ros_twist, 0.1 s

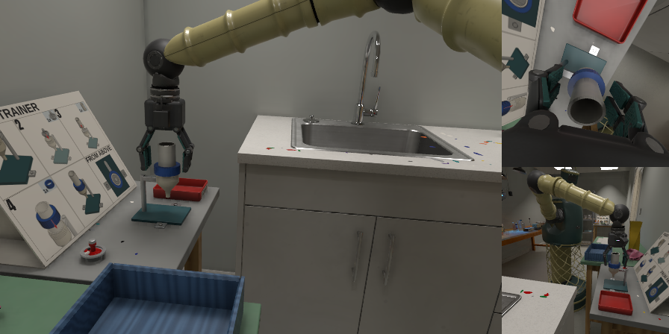R 882 -355 134, 0 0 -100, -77 -63 -1, 80. Camera 215 172 404, 59 -74 -31, -77 -63 4

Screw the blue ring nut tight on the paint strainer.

twist: {linear: {x: 0.002, y: 0.009, z: 0.001}, angular: {x: 0.01, y: -0.01, z: 2.02}}
gripper: {position: 0.069}
